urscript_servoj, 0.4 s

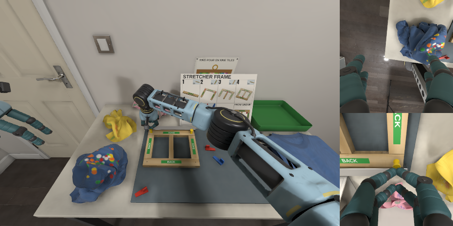R joints 80 -1 -82 53 65 -83 -29, 599 24 878, 24 -2 -97, 13 99 1, 0, tips 18 -6 132, 19 6 132, -19 5 132, -19 -8 131. L joints 118 77 -91 107 -76 113 -57, 399 373 1082, 0 0 -100, 0 -100 0, 112, tips 19 66 131, 19 -66 131, -19 -66 131, -19 66 131. Torso joints 650. Base. Camera 137 -10 1357, 74 -11 -66, -14 -99 0
servoj([1.3985, -0.0252, -1.4236, 0.9220, 1.1336, -1.4558, -0.4997]) # right
rq_move(255) # right
set_thumb([0.018, -0.006, 0.132]) # right
set_index([0.019, 0.006, 0.132]) # right
set_middle([-0.019, 0.005, 0.132]) # right
set_ring([-0.019, -0.008, 0.131]) # right
servoj([2.0545, 1.3486, -1.5847, 1.8677, -1.3223, 1.9736, -1.0012]) # left
rq_move(0) # left
set_thumb([0.019, 0.066, 0.131]) # left
set_index([0.019, -0.066, 0.131]) # left
set_middle([-0.019, -0.066, 0.131]) # left
set_ring([-0.019, 0.066, 0.131]) # left
set_torso([0.650])
set_base([0.000, 0.000, 0.0000])

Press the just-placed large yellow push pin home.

servoj([1.3766, -0.0329, -1.4341, 0.8936, 1.1192, -1.4223, -0.5196]) # right
set_thumb([0.018, -0.001, 0.130]) # right
set_index([0.019, -0.001, 0.129]) # right
set_middle([-0.019, 0.000, 0.130]) # right
set_ring([-0.019, -0.002, 0.129]) # right
servoj([2.0520, 1.3417, -1.5867, 1.8598, -1.3239, 1.9717, -1.0030]) # left
